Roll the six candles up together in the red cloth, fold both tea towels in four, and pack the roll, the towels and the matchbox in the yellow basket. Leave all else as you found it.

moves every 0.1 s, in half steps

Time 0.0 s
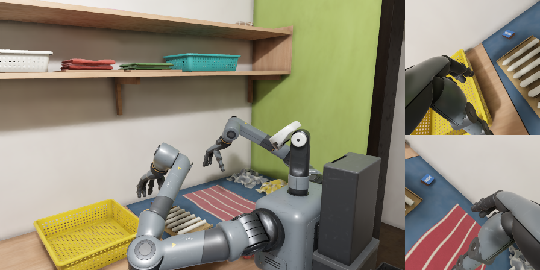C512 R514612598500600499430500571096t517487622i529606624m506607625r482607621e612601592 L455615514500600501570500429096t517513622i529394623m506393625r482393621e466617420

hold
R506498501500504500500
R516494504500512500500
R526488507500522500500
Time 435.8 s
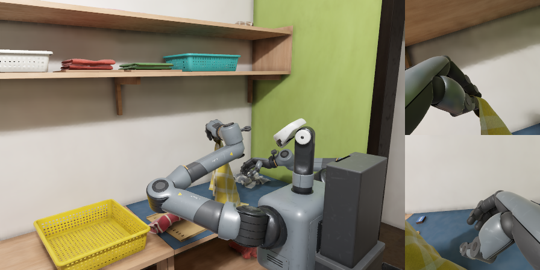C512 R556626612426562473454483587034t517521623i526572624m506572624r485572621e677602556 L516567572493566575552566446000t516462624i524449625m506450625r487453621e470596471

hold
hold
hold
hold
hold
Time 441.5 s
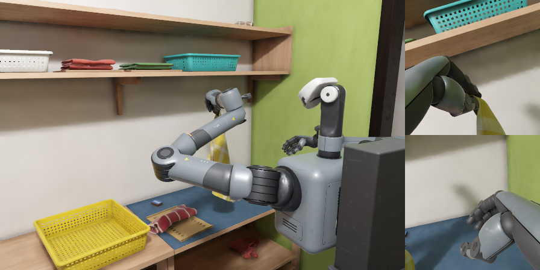C512 R605593600422562493478483596034t517521623i526572624m506572624r485572621e709569515 L515535573493566574551566446000t516462624i524449625m506450625r487453621e476568468

hold
hold
hold
hold
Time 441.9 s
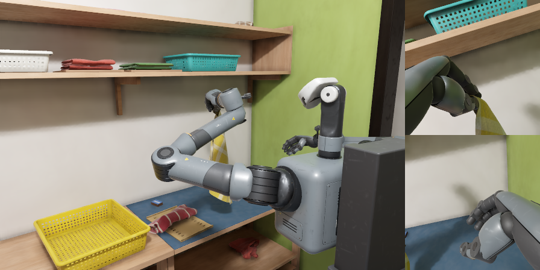C512 R605593600422562493478483596034t517521623i526572624m506572624r485572621e709569515 L515535572493566574551566446000t516462624i524449625m506450625r487453621e476568468

hold
hold
hold
hold
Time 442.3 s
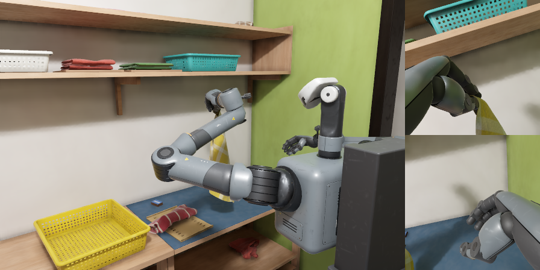C512 R605593600422562493478483596034t517521623i526572624m506572624r485572621e709569515 L515535572493566574551566446000t516462624i524449625m506450625r487453621e476568468

hold
hold
hold
hold
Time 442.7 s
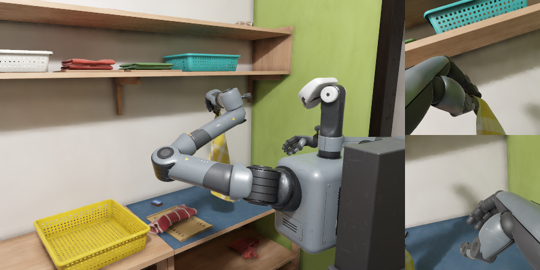C512 R605593600422562493478483596034t517521623i526572624m506572624r485572621e709569515 L515535573493566574551566446000t516462624i524449625m506450625r487453621e476568468

hold
hold
hold
hold
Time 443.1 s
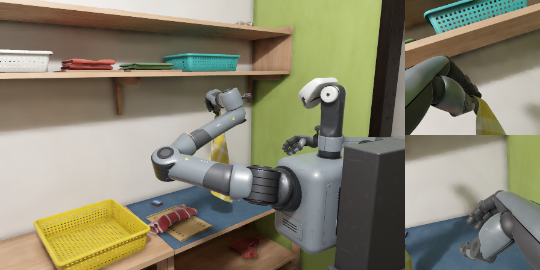C512 R605593600422562493478483596034t517521623i526572624m506572624r485572621e709569515 L515535573493566574551566446000t516462624i524449625m506450625r487453621e476568468

hold
hold
hold
hold
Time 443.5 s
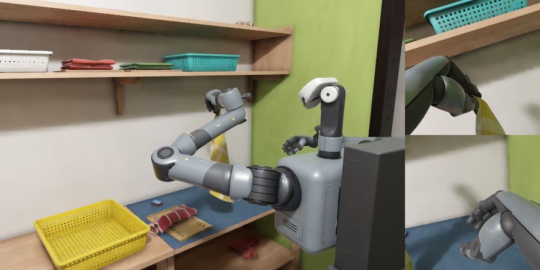C512 R605593600422562493478483596034t517521623i526572624m506572624r485572621e709569515 L515535573493566574551566446000t516462624i524449625m506450625r487453621e476568468

hold
hold
hold
L501500498496498500500
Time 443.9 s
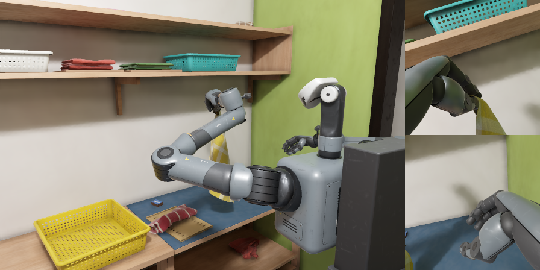C512 R605593600422562493478483596034t517521623i526572624m506572624r485572621e709569515 L515535572493566574551566446000t516462624i524449625m506450625r487453621e476568468

L503498499489494499500
L504498497484492500500
L506498497479490500500
L505498496478488499500
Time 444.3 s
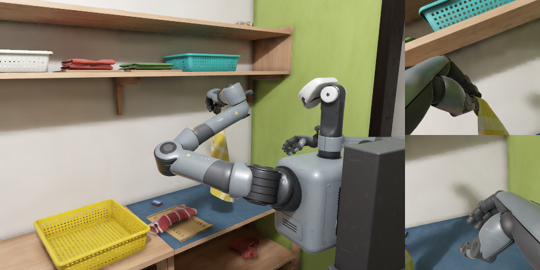C512 R605593600422562493478483596034t517521623i526572624m506572624r485572621e709569515 L516535572490574566555560441000t516462624i524449625m506450625r487453621e478564472

L505498496475488500500
L505498496475488500500
L505498496478488499500
L505498496478488499500
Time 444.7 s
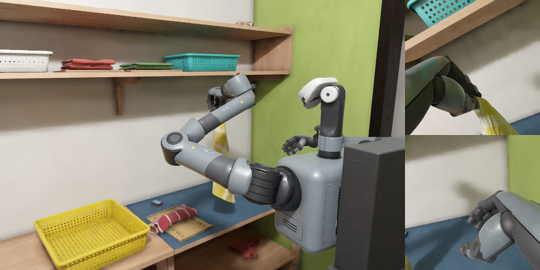C512 R605593600422562493478483596034t517521623i526572624m506572624r485572621e709569515 L517535570485585550561548437000t516462624i524449625m506450625r487453621e483557478

L505500496477488501500e524466522
L505500498477488501500e525458516
L504500497478488499500e525454509
L505500496476488498500e525454505
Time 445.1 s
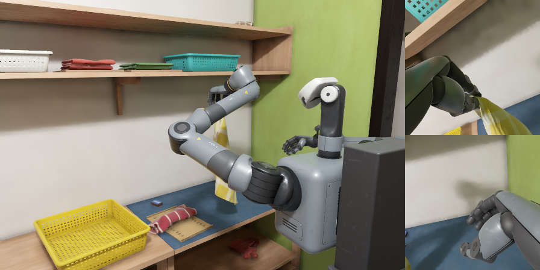C512 R605593600422562493478483596034t517521623i526572624m506572624r485572621e709569515 L518536569481593533567536435000t516462624i524449625m506450625r487453621e488549482

L503498495476488498500e527454506
L502498496478488499500e528456504
L504500497478490499500e529458505
L504502497478490499500e532462508
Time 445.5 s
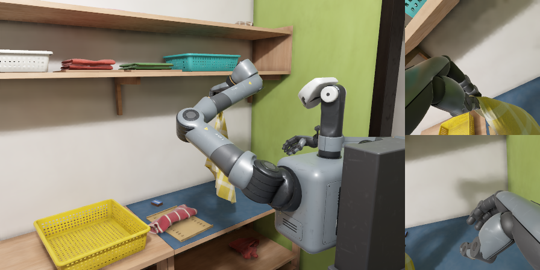C512 R605593600422562493478483596034t517521623i526572624m506572624r485572621e709569515 L519536568480597514573524435000t516462624i524449625m506450625r487453621e494539483

L504500497478488499500e535464508
L502500496478488499500e536466509
L502500496478488499500e538462505
L501502498481490501500e534464500
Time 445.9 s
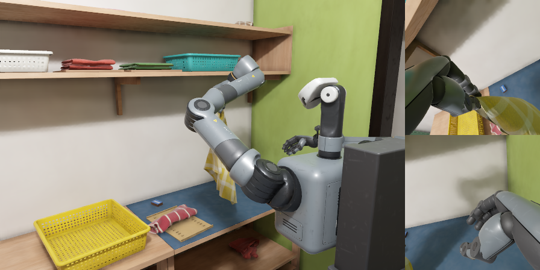C512 R605593600422562493478483596034t517521623i526572624m506572624r485572621e709569515 L520537566481598495578512439000t516462624i524449625m506450626r487453621e502531485

L501500498487494499500e525474500
hold
hold
hold
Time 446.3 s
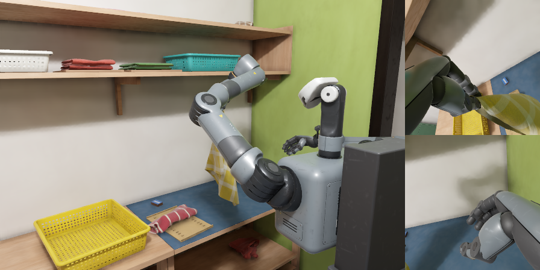C512 R606593600422562493478483596034t517521623i526572624m506572624r485572621e709569515 L520537566481598488580508441000t516462624i524449625m506450626r487453621e505528485

hold
hold
hold
hold
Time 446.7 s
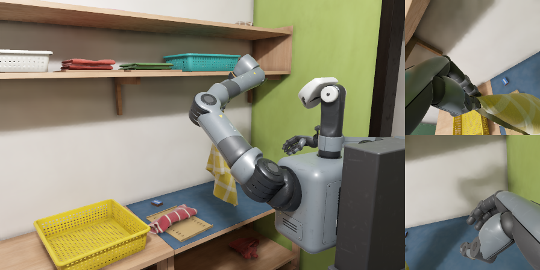C512 R605593600422562493478483596034t517521623i526572624m506572624r485572621e709569515 L520537566481598489580508440000t516462624i524449625m506450626r487453621e505528484

hold
hold
hold
hold
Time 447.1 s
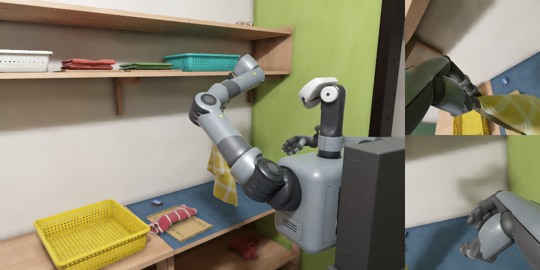C512 R605593600422562493478483596034t517521623i526572624m506572624r485572621e709569515 L520537566481598489580508440000t516462624i524449625m506450626r487453621e505528485

hold
hold
hold
hold
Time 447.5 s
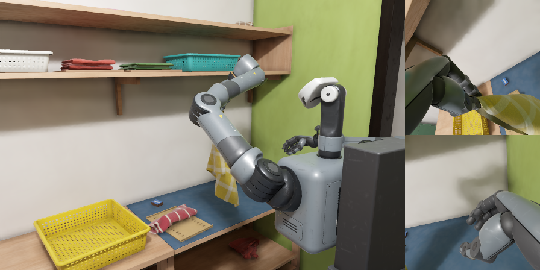C512 R605593600422562493478483596034t517521623i526572624m506572624r485572621e709569515 L520537566481598489580508440000t516462624i524449625m506450626r487453621e505528485

hold
hold
hold
hold
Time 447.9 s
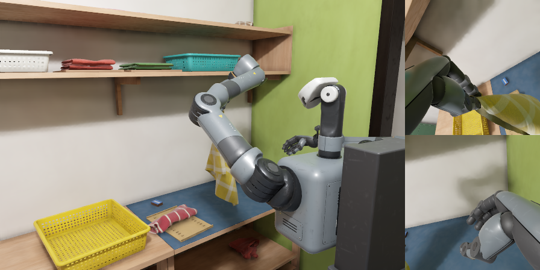C512 R605593600422562493478483596034t517521623i526572624m506572624r485572621e709569515 L520537566481598489580508440000t516462624i524449625m506450626r487453621e505528485

hold
hold
hold
hold
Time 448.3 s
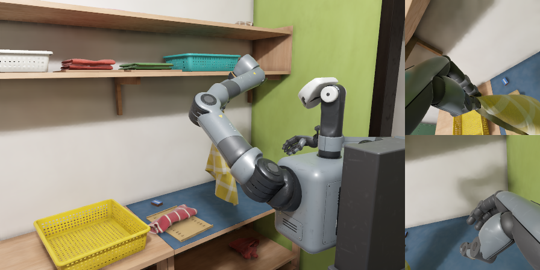C512 R605593600422562493478483596034t517521623i526572624m506572624r485572621e709569515 L520537566481598489580508440000t516462624i524449625m506450626r487453621e505528485

hold
hold
hold
hold
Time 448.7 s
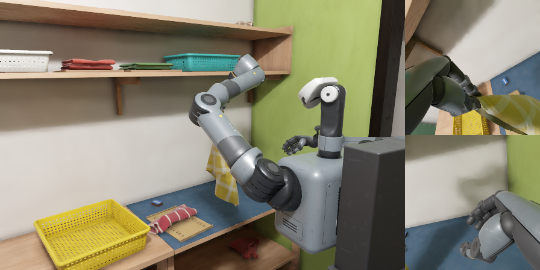C512 R605593600422562493478483596034t517521623i526572624m506572624r485572621e709569515 L520537566481598489580508440000t516462624i524449625m506450626r487453621e505528485

hold
hold
hold
hold
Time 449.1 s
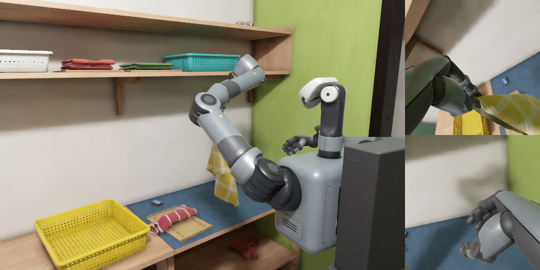C512 R605593600422562493478483596034t517521623i526572624m506572624r485572621e709569515 L520537566481598489580508440000t516462624i524449625m506450625r487453621e505528485

hold
hold
hold
hold
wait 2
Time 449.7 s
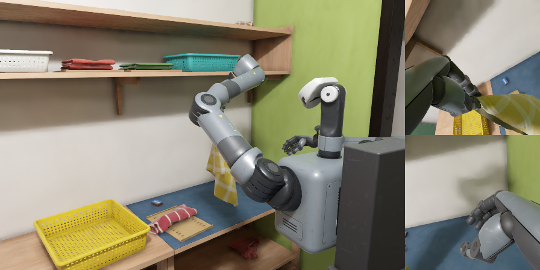C512 R605593600422562493478483596034t517521623i526572624m506572624r485572621e709569515 L520537566481598489580508440000t516462624i524449625m506450626r487453621e505528485

hold
hold
hold
hold
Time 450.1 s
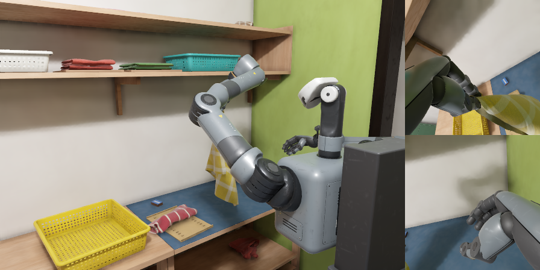C512 R605593600422562493478483596034t517521623i526572624m506572624r485572621e709569515 L520537566481598489580508440000t516462624i524449625m506450626r487453621e505528485

hold
hold
hold
hold
R483502493498502499500t500501500r500498500
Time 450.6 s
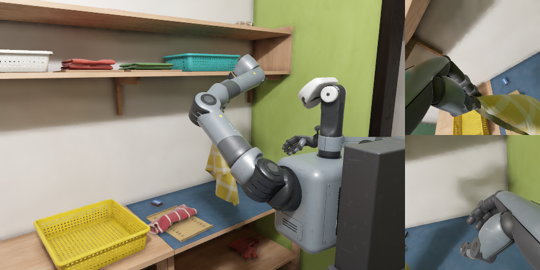C512 R605593600422562493478483596034t517521623i526572624m506572624r485572621e709569515 L520537566481598489580508440000t516462624i524449625m506450626r487453621e505528485

R465504485496506495500t500506499i500498500m500499500
R446508477493508492500t500502500i500499500m500498500
R430510470490510492500t500503500m500499500
R423510467489510492500t500508499i500496500m500498500
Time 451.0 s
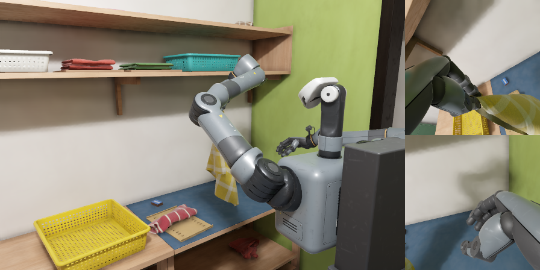C512 R595595595424565494482489598030t517525623i526571624m506571624r485570621e705559521 L520537566481598489580509440000t516462624i524449625m506450626r487453621e505528485

R424510467489510492500t500500501i500501500m500500501
R429508468490512492500t500497500i500500501
R430508461491516495500i500501500
R434506454494520499500t500497500m500499499
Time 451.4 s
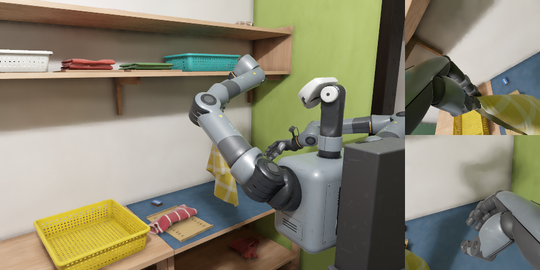C512 R578598588427569495490497599029t517525623i526570625m506571625r485570621e696549532 L520537566481598489580509440000t516462624i524449625m506450626r487453621e505528484

R438502447496524503500
R446502441496528507500e441454536
R455500436499530511500e433452534
R460498437502530513500e423454535
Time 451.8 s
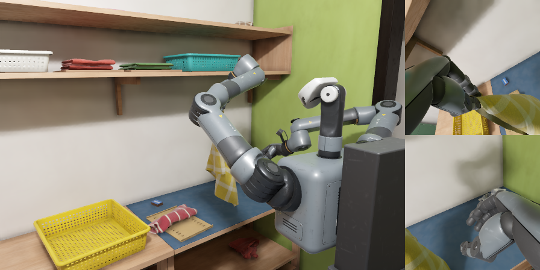C512 R566598575425566508510499600030t517523623i526570624m506570624r485570621e683540540 L520537566481598489580508440000t516462624i524449625m506450625r487453621e505528484

R460500435502530513500e406456538
R459502434501528514500e387458536
R454500434503528515500
R449498435503528515500
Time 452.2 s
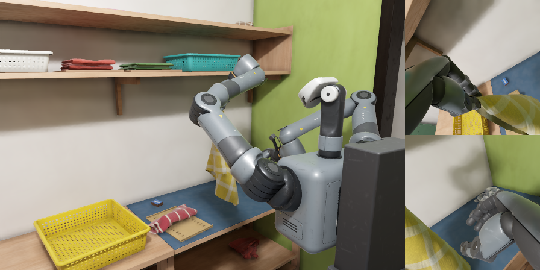C512 R559598563422558523528499596030t517523624i526570624m506570624r485570621e659530548 L520536566481598489580508440000t516462624i524449625m506450626r487453621e505528485

R446496436505526516500
R443496437506522517500
R442494439508520518500e358500484
R453494449506516515500
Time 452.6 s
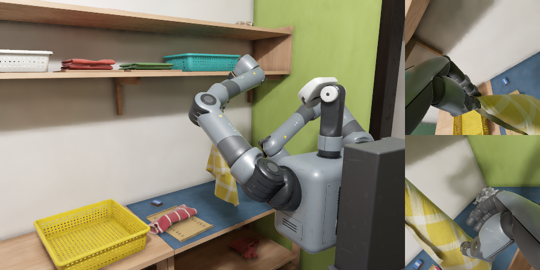C512 R545597549422546542548500588030t517523624i526570624m506570624r485570621e627529548 L520537566481598489580508440000t516462624i524449625m506450626r487453621e505528485

R466496463506512510500
R483500481503506506500
R494500494
hold
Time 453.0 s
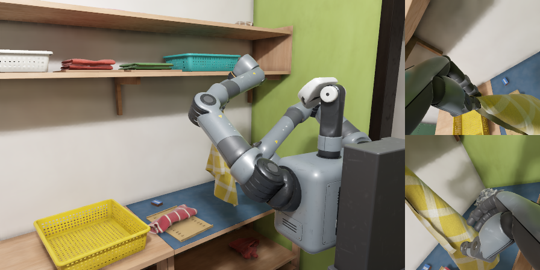C512 R540596544422541548553500585030t517523624i526570624m506570624r485570621e616530546 L519537566481598489580508440000t516462624i524449625m506450626r487453621e505528484

hold
hold
hold
hold
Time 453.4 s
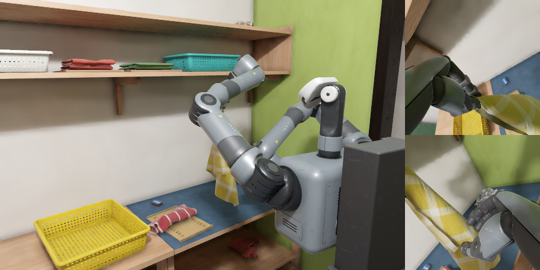C512 R540596544422540548552500585030t517523624i526570624m506570624r485570621e616530546 L520537566481598489580508440000t516462624i524449625m506450626r487453621e505528485

hold
hold
hold
hold
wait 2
